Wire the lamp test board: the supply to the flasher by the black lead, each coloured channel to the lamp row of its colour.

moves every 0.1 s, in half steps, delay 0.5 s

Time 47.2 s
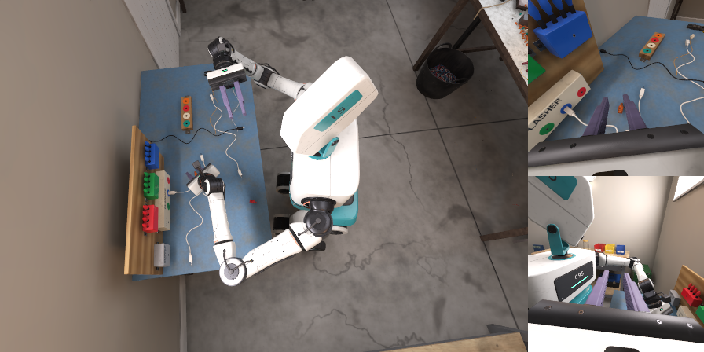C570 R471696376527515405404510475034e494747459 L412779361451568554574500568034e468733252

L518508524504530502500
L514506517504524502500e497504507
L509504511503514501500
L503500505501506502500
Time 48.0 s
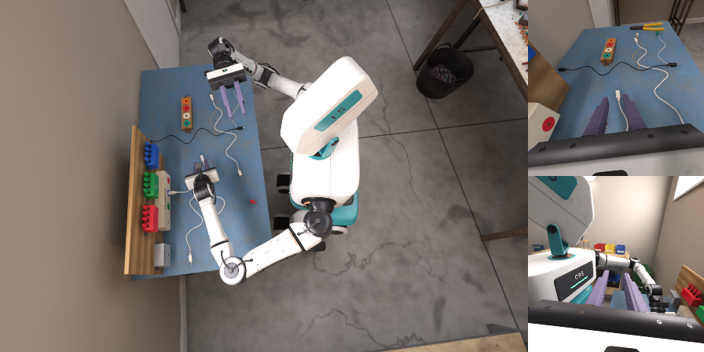C570 R471696376527515405404510475034e494747459 L420782371477564573596500529034e468734254

hold
L496514519
L489528538500498500500
L487540545500496500500
L486542540
L491538530
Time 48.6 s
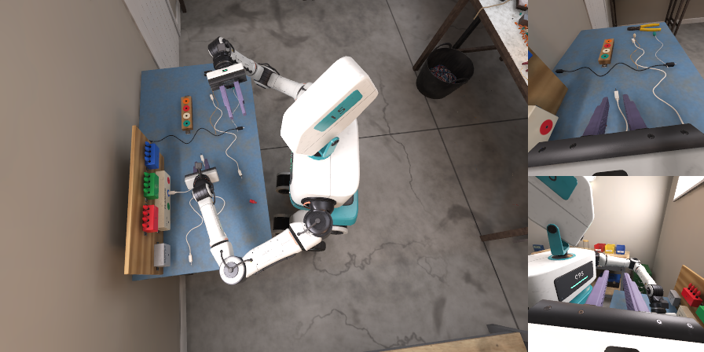C570 R471696376527515405404510475034e494747459 L420782371478564574596500529034e468734254

L494532521
L498526511500498500500
L498518504
L498510501
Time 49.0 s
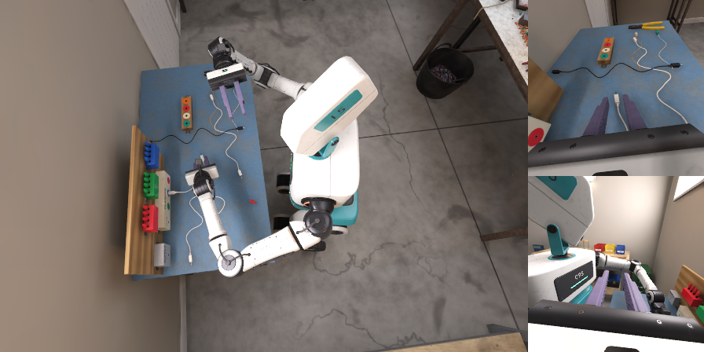C570 R471696376527515405404510475034e494747459 L418789379477564573595500530034e465738263

hold
hold
L500500500500500500466
hold
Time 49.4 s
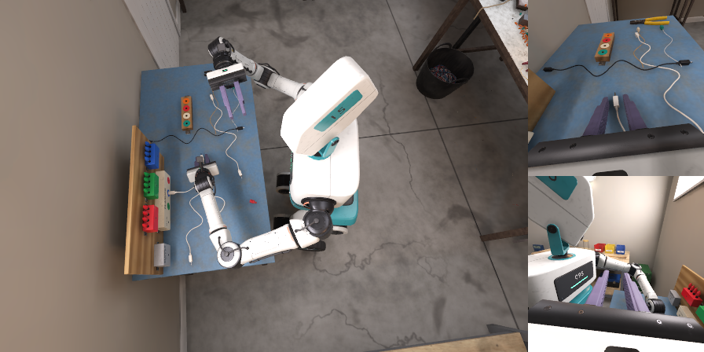C570 R471696376527515405404510475034e494747459 L417796383476564573595500531034e464742266

hold
hold
hold
hold
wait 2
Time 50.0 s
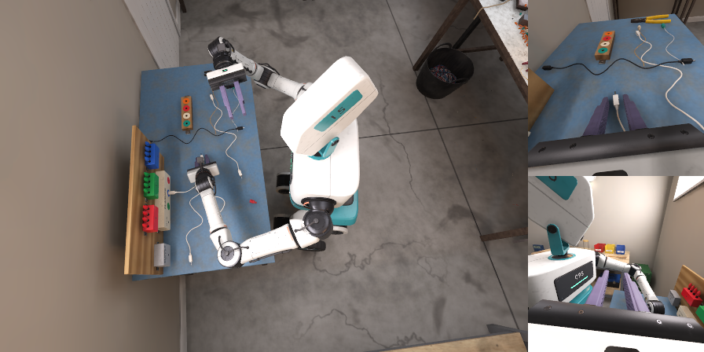C570 R471696376527515405404510475034e494747459 L417797383476564573595500531034e464742266

L501464494
L499430488500496500500
L495424482500486500500
L492440477500476500500
L487464477500470500500e499474488
